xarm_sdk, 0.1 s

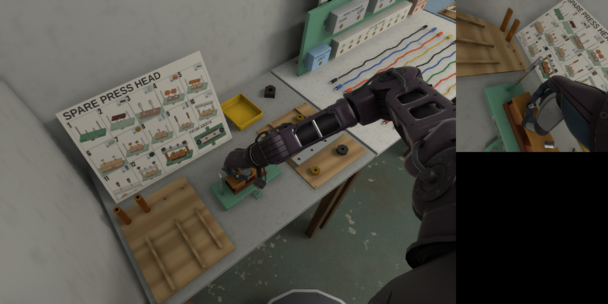R 418 -314 54, 1 0 -100, 100 -4 1, 5, tips 15 25 91, 15 48 92, 5 38 55, -8 34 49, -18 35 44. Base. Camera 248 50 741, 27 -51 -81, -92 -39 -6
arm.set_servo_cartesian([417.8, -313.8, 53.8, 179.7, 0.0, 88.0])
arm.set_gripper_position(53)
arm.move_thumb(14.6, 25.5, 90.7)
arm.move_index(15.5, 48.4, 92.0)
arm.move_middle(5.3, 37.8, 54.5)
arm.move_ring(-8.1, 34.4, 48.7)
arm.move_little(-17.7, 34.5, 44.4)
base.move(0.0, 0.0, 0.0)

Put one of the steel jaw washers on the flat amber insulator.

arm.set_servo_cartesian([418.1, -313.7, 49.0, 179.7, 0.1, 88.0])
arm.set_gripper_position(0)
arm.move_thumb(15.5, 29.6, 88.5)
arm.move_index(16.3, 43.3, 89.5)
arm.move_middle(5.3, 37.8, 54.6)
arm.move_ring(-8.1, 34.5, 48.4)
arm.move_little(-16.8, 33.8, 45.2)
base.move(0.1, 0.1, 0.0)
